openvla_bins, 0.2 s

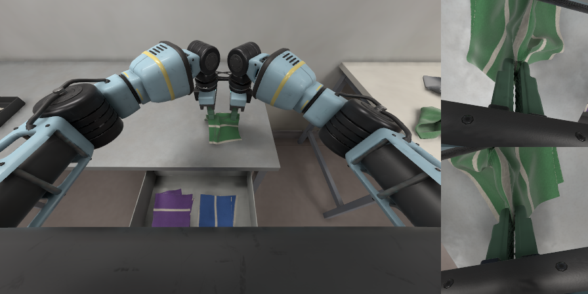R 50 -118 587, -7 57 82, 6 -81 58, 4. L -34 -122 588, 6 58 81, -6 81 -58, 5. Base. Head 0 55. Camera 1307, 0 -57 -82

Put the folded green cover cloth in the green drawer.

128 123 108 128 128 127 13 128 124 107 129 127 126 14 128 128 128 128 128
